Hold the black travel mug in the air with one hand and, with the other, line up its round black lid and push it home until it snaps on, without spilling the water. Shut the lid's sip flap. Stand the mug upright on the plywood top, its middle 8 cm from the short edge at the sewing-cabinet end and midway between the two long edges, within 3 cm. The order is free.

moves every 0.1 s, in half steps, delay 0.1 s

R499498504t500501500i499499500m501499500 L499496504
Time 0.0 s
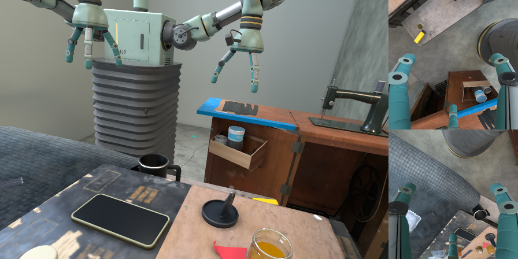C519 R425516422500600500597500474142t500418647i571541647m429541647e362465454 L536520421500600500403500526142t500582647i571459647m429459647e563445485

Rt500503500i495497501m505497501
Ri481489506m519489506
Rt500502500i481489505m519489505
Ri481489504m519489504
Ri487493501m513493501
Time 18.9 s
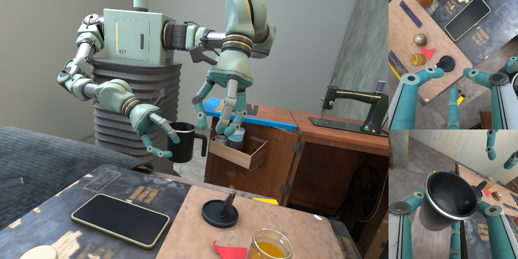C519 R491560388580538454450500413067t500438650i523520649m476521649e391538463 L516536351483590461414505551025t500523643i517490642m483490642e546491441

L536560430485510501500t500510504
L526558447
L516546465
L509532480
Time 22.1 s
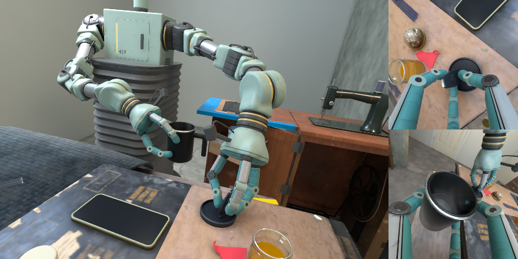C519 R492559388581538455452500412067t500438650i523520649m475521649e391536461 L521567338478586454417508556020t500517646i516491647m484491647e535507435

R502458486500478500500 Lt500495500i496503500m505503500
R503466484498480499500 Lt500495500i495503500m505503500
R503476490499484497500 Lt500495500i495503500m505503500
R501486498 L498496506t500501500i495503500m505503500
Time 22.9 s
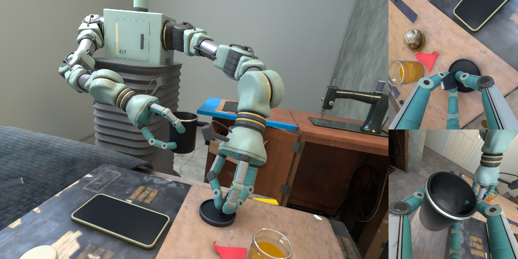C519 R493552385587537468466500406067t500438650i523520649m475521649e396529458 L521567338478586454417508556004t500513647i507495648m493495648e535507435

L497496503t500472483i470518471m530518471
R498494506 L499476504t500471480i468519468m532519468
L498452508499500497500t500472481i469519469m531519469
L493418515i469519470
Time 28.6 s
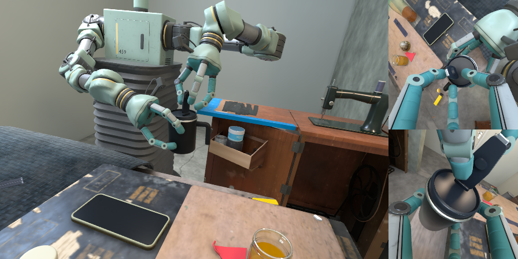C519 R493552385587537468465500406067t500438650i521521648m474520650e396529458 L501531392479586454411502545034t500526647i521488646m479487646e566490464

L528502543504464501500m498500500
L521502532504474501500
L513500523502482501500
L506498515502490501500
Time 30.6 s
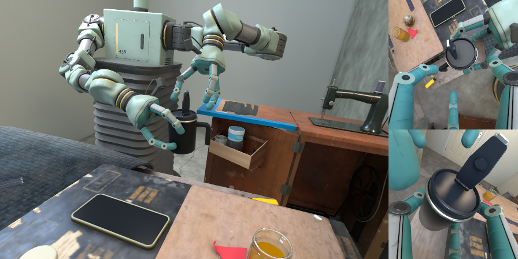C519 R493552385587537468465500406067t500438650i521521648m474520650e396529458 L506532398487587453403500526088t500576646i534480647m466480646e568489469

hold
L494510494498500499500
L489524484496500501500
L482540471
L480548466
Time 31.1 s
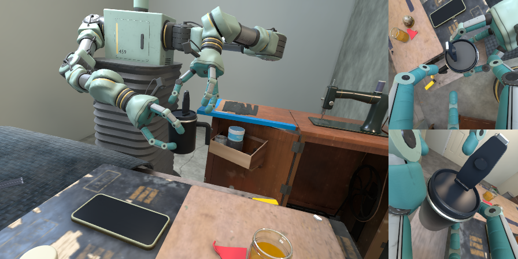C519 R493552385587537468465500406067t500438650i521521648m474520650e396529458 L505535396487587452403500526088t500577647i535480647m466480646e568490468

L478548465
L480542470
L484532478
L490520486
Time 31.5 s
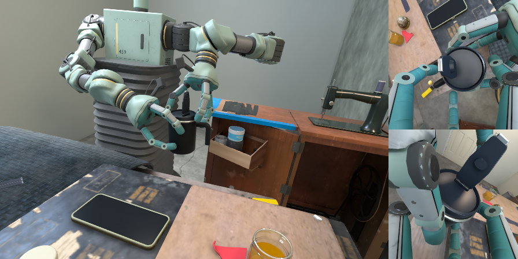C519 R493552385587537468465500406067t500438650i521521648m474520650e396529458 L502543390487587452403500526088t500577647i535480647m466480646e564493463

L494510494
hold
hold
hold
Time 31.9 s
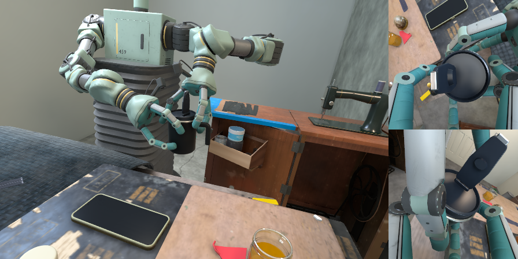C519 R493552385587537468465500406067t500438650i521521648m474520650e396529458 L501546388487587452403500526088t500577647i535480647m466480646e563494461

Lt500490500i492505500m508505500
Lt500483502i489506501m510506501
Lt500483501i489506500m510506501
Lt500482500i490505500m510505500
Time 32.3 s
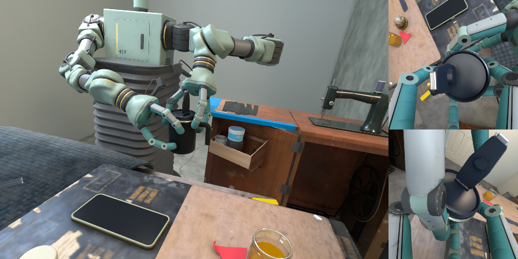C519 R493552385587537468465500406067t500438650i521521648m474520650e396529458 L501546388487586452403500526071t500566648i528484647m472484647e563494461

Lt500479499i489506498m512507499
Lt500476499i488509498m512508498
Lt500472498
Lt500469497m512510497
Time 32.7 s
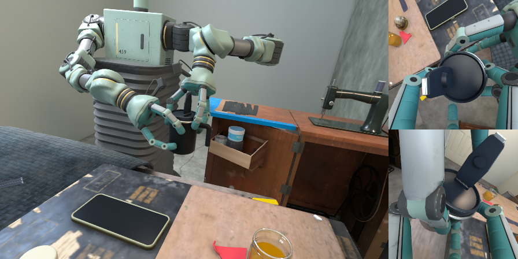C519 R493552385587537467465500406067t500438650i522521649m475521649e396529458 L500546388487587452403500526066t500560647i525482649m472482649e563494460

Lt500469497
Lt500471497i490513495m512512496
hold
hold
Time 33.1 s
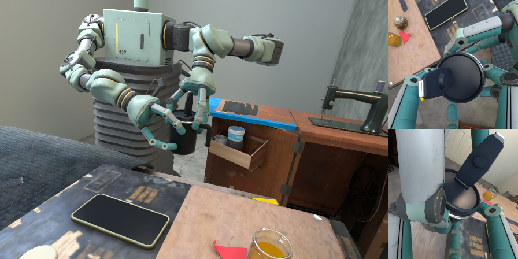C519 R493552385587537467465500406067t500439650i522521649m475521649e396529458 L500546388487587452403500526066t500558647i525480650m472480650e563494460

Rt500484496i513507500m489506500
Rt500476493i512504499m488504499
Rt500473491i512502498m488502498
R496498505t500480493i509502499m491502499
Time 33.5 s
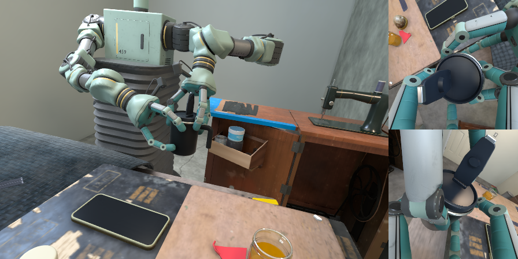C519 R493551385587537468465500406089t500422646i531524648m467524649e396529458 L501546388487587452403500526066t500556647i525479649m472479650e563495461

Rt500493498i502501500m498500500
Rt500499501i499500501m502500501
Rt500503503i498498500m503498500
Rt500505502i499497499m502497499
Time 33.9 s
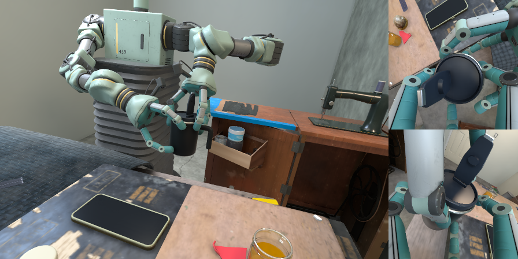C519 R493552385587537468465500406100t500411643i534524648m464524649e396529458 L501546388487587452403500526066t500556647i525478649m472479650e563495461

Rt500504502
Rt500504501m501496498
Ri501497500m502496498
Rt500501500m502495498
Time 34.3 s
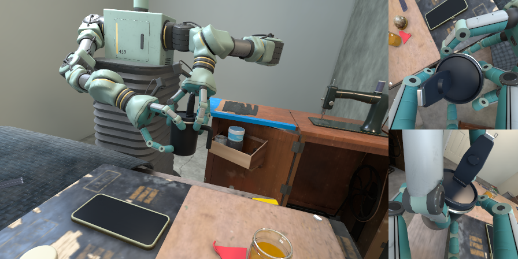C519 R493552385587537468465500406095t500416645i534523647m465522647e396529458 L501546388487587452403500526066t500556647i525478649m472479650e563495461

Ri501496500m502496499
R496496505t500509502i518508499m481509500
R484494499t500516502i530515498m469516499
R464496495t500506501i540522494m459523495
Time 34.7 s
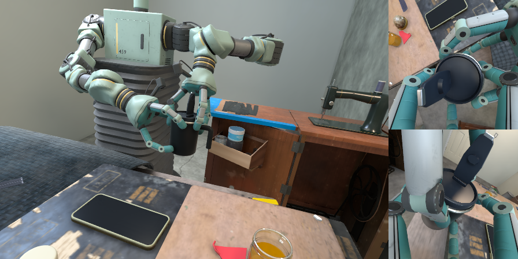C519 R493552385587537468466500406101t500421646i542524648m458524647e396529458 L501546388487587452403500526066t500556647i525478649m472479650e563494461

R436496504t500494500i526515498m474515498
R415496521t500491500i511507500m489507500e407518501 L500494500
R409496534t500494500i499500502m500500502e395520506 L511494485500498500500
R417496534t500497500m503498502e408516510 L526494464503494499500
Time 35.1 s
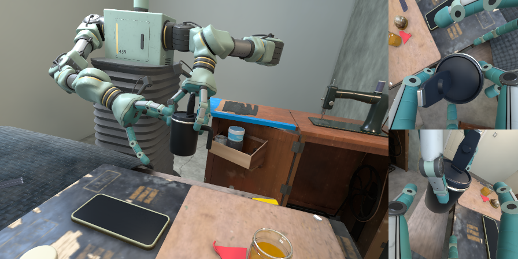C519 R480552386587537468465500406142t500419647i573542646m427542646e381532458 L501546387487587452403500526066t500556647i525478649m472479650e563495461

R438496528t500499500e437514511 L545494439503488499500
R458498520 L560494419503484497500
R477496512 L571494403503480497500
L576494396503478497500
